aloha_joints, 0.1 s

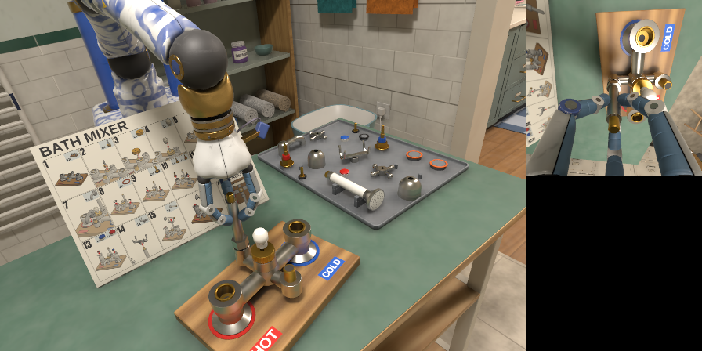R joints 19 53 28 67 -25 65 29, 647 -42 156, 1 0 -100, 94 -33 1, 13, tips 0 -15 146, 12 7 146, -12 8 146. Torso joints 596. Base. Camera 1072 -220 498, -74 43 -52, 56 82 -13
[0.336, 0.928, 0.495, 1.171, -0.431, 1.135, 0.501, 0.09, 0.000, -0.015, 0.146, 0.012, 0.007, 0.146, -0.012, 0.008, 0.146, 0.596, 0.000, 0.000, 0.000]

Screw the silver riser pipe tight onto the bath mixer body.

[0.283, 0.904, 0.391, 1.178, -0.341, 1.115, 0.899, 0.00, 0.000, -0.001, 0.138, -0.007, -0.004, 0.134, 0.006, -0.007, 0.133, 0.596, 0.000, 0.000, 0.000]
